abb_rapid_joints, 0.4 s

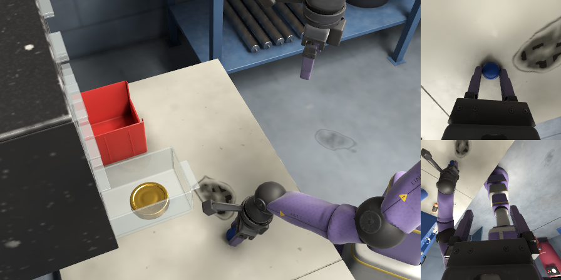R joints 98 6 -79 86 -84 102 -98, 324 50 384, 0 0 -100, 0 -100 0, 68. L joints 26 34 -48 62 31 -48 42, 378 253 16, 33 9 -94, 25 -97 -1, 33. Torso joints 578. Camera 253 706 958, 23 -57 -79, -92 -38 0
T_ROB_R: MoveAbsJ [97.7,5.9,-78.7,86.4,-84.0,102.3,-98.2], vmax, fine, tool0;
T_ROB_R: g_MoveTo 68.0;
T_ROB_L: MoveAbsJ [25.6,33.6,-47.8,62.3,30.8,-48.4,41.7], vmax, fine, tool0;
T_ROB_L: g_MoveTo 32.8;
Set_torso [578.2];

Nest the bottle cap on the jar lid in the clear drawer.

T_ROB_L: MoveAbsJ [24.7,40.7,-45.3,77.5,32.1,-58.3,45.5], vmax, fine, tool0;
T_ROB_L: g_MoveTo 27.9;
